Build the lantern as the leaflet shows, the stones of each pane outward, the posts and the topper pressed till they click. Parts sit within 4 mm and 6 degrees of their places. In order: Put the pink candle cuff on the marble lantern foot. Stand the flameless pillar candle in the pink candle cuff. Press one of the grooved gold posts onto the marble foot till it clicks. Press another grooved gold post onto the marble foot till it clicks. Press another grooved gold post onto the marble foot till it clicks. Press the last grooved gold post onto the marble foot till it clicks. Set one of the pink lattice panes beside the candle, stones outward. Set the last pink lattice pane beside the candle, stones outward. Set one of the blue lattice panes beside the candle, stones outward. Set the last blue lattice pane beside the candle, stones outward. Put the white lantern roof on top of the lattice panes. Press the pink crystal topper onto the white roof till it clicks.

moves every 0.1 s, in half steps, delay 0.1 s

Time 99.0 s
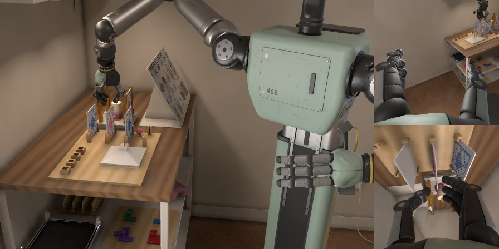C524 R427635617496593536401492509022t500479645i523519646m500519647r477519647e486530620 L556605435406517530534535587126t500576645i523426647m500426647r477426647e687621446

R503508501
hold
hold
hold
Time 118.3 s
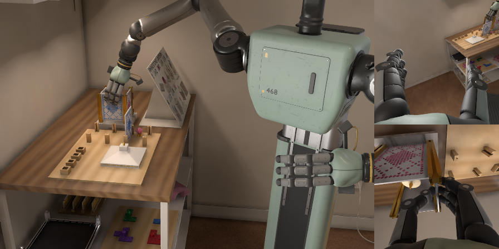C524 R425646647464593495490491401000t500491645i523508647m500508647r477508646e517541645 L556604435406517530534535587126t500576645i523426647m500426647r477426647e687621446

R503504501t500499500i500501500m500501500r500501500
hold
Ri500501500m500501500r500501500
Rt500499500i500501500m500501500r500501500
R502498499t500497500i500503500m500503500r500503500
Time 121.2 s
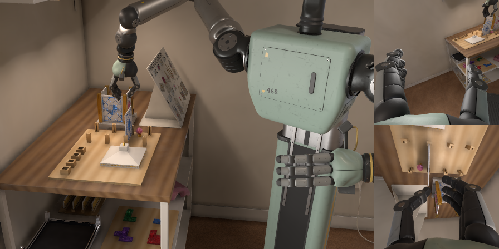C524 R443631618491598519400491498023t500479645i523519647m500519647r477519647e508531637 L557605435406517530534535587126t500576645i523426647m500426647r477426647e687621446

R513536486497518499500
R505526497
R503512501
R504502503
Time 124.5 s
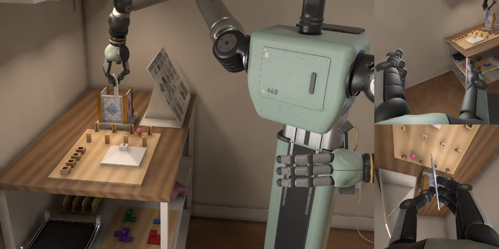C524 R431614624486598513407491464000t500490645i523507647m500508646r477508646e510526634 L557604435406517530534535587126t500576645i523426647m500426647r477426647e687621446

R469450588501434502500
R478458601501434502500
R489470609501434502500
R498482613501434502500
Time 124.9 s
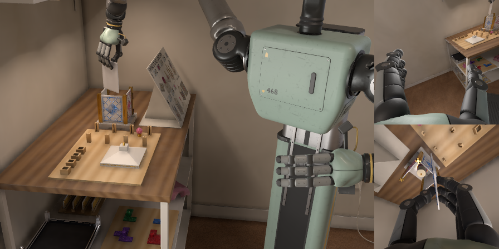C524 R425604644481598505435491424000t500490645i523507647m500508646r477508646e512522632 L557604435406517530534535587126t500576645i523426647m500426647r477426647e687621446

R509492612501436502500
R514500609500440500500
R515510590501452502500
R513518568501464502500
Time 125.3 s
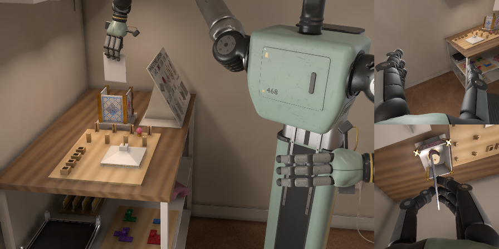C524 R426603667481598496476491403000t500490645i523507647m500508646r477508646e509522631 L557604435406517530534535587126t500576645i523426647m500426647r477426647e687621446

R510524538501478502500
R506528515501490502500
R504518503
hold
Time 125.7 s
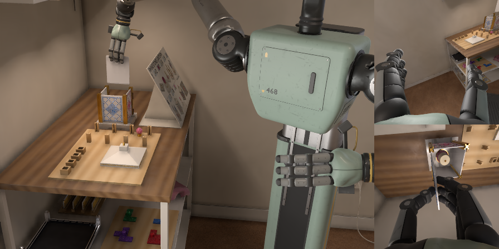C524 R427609675481598493490491401000t500490645i523507647m500508646r477508646e506527633 L556604435406517530534535587126t500576645i523426647m500426647r477426647e687621446

hold
hold
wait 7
R503498501
R502502499499504498500
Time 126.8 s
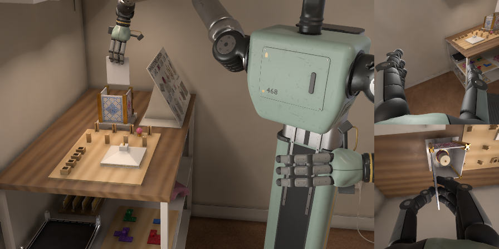C524 R427609675481598493490491401000t500490645i523507647m500508646r477508646e506527633 L556604435406517530534535587126t500576645i523426647m500426647r477426647e687621446

R502504499499506498500
R502504499
R502504499
R502504499
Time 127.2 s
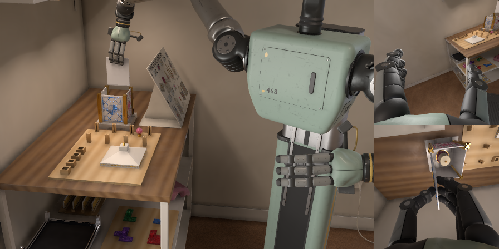C524 R427610675481598493487491401000t500490645i523507647m500508646r477508646e505528633 L556604435406517530534535587126t500576645i523426647m500426647r477426647e687621446

R503506501
R504508500
R504506498
hold
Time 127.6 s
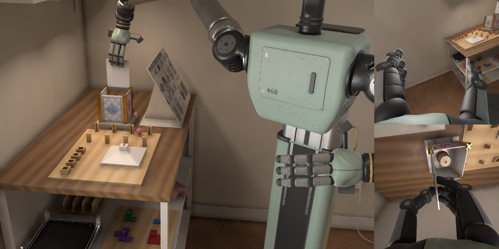C524 R427612674481598493487491401000t500490645i523507647m500508646r477508646e505529634 L556604435406517530534535587126t500576645i523426647m500426647r477426647e687621446

R503498501
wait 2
R503512501
R503530501
R503552501
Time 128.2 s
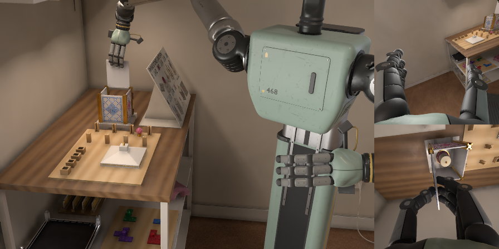C524 R427613675481598493487491401000t500490645i523507647m500508646r477508646e505529634 L556604435406517530534535587126t500576645i523426647m500426647r477426647e687621446

R502566499
R502574499
R503574501501500502500
R504570500
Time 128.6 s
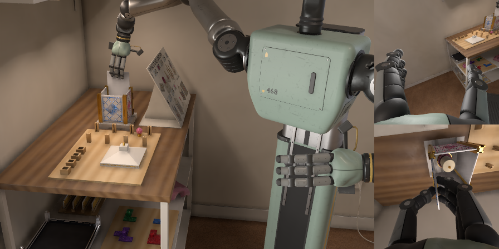C524 R427628675482598493487491401000t500490645i523507647m500508646r477508646e505536638 L556604435406517530534535587126t500576645i523426647m500426647r477426647e687621446

R504560500
R502544499
R502528499t500509496i500493497m500496499r500495498
R503514501t500503499i500498499m500499500r500498500
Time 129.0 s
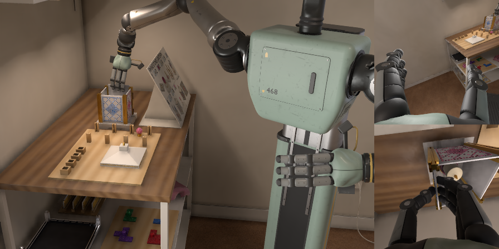C524 R427641675481598494487491401000t500490645i523507647m500508646r477508646e504543641 L556604435406517530534535587126t500576645i523426647m500426647r477426647e687621446

R503504501t500499500i500501500m500501500r500501500
hold
Rt500499500i500501500
R503498501498500501500m500501500r500501500
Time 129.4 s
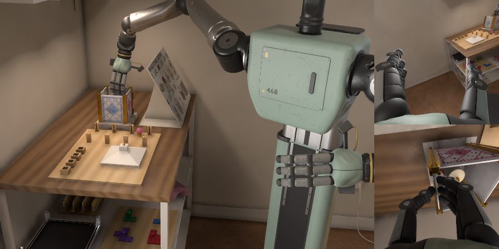C524 R427644675481598494487491401003t500489645i523508647m500509646r477510646e504544642 L557604435406517530534535587126t500576645i523426647m500426647r477426647e687621446

R503496501t500497500i500503500m500503500r500503500
R502488499t500493500i500508500m500507500r500507500
R502478499t500491500i500510500m500509500r500509500
R504466498t500493500i500508499m500507500r500506500
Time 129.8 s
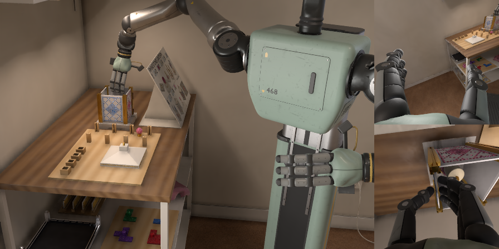C524 R427642675481598493487490401011t500485645i523513647m500514646r477514646e504544642 L556604435406517530534535587126t500576645i523426647m500426647r477426647e687621446

R504458498
R504462500
R503472501
R502486499
